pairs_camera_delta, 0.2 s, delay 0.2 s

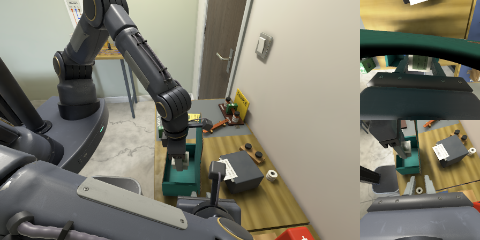R 51 187 400, 2 14 99, 100 5 -3, 24. L 0 130 551, 7 77 64, -5 64 -77, 55. Base. Camera 579, 1 -77 -64

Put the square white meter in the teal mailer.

R: position x=+0 y=+0 z=+0 | L: position x=+7 y=+41 z=+34 rotation rx=+0.1 ry=-0.2 rz=-0.1 grip=-3 | base forward=+0 left=+0 turn_left=+0.0
